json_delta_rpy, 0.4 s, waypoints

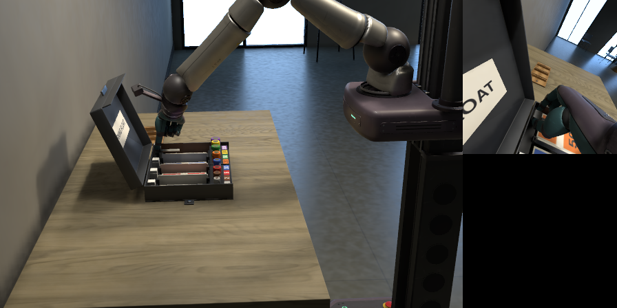R 660 -110 55, 28 -2 -96, -3 -100 1, 4, tips 15 34 124, 16 62 125, 7 44 63, -10 42 56, -22 41 51. Base. Camera 529 1523 671, -4 -93 -37, -100 5 -1

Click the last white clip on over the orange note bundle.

{"arm": {"position": {"x": -0.2, "y": -0.1, "z": -6.7}, "grip": 0.00, "thumb": {"thumb_x": 1.7, "thumb_y": 15.9, "thumb_z": -5.2}, "index": {"index_x": 2.1, "index_y": -15.2, "index_z": -5.2}, "middle": {"middle_x": 0.0, "middle_y": 0.0, "middle_z": -0.1}, "ring": {"ring_x": -0.2, "ring_y": -0.5, "ring_z": 0.3}, "little": {"little_x": 0.3, "little_y": 0.0, "little_z": -0.1}}, "base": {"forward": 0.3, "left": -0.1, "turn_left": 0.0}}
